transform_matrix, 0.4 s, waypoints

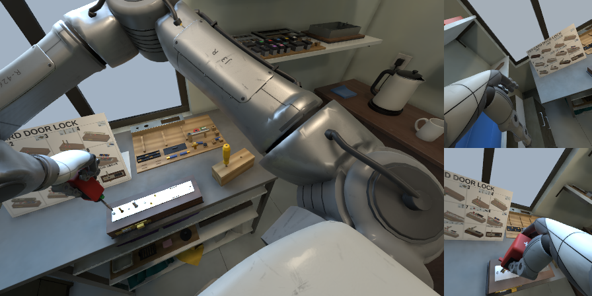R 547 78 261, 12 12 -99, 70 -71 0, 35, tips 14 23 134, 24 75 135, 6 75 135, -12 46 60. L 406 514 466, 0 0 -100, -100 0 0, 104, tips 9 10 133, 25 -112 135, 7 -113 135, -11 -113 131. Base. Head -39 46. Camera 118 -46 661, 54 -44 -72, -63 -78 0
right matrix: 0.700 0.704 0.118 0.547 0.694 -0.710 0.119 0.078 0.168 -0.001 -0.986 0.261; gripper: 0.035; thumb: 0.014 0.023 0.134; index: 0.024 0.075 0.135; middle: 0.006 0.075 0.135; ring: -0.012 0.046 0.060
left matrix: 0.000 -1.000 -0.002 0.406 -1.000 0.000 -0.001 0.514 0.001 0.002 -1.000 0.466; gripper: 0.104; thumb: 0.009 0.010 0.133; index: 0.025 -0.112 0.135; middle: 0.007 -0.113 0.135; ring: -0.011 -0.113 0.131
base: 0.000 0.000 0.000
head: -0.678 0.800

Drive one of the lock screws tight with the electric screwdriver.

right matrix: 0.698 0.705 0.127 0.552 0.694 -0.709 0.126 0.079 0.179 0.000 -0.984 0.251; gripper: 0.020; thumb: 0.019 0.070 0.114; index: 0.022 0.049 0.126; middle: 0.005 0.052 0.126
left matrix: 0.000 -1.000 -0.002 0.405 -1.000 0.000 -0.001 0.514 0.001 0.002 -1.000 0.466
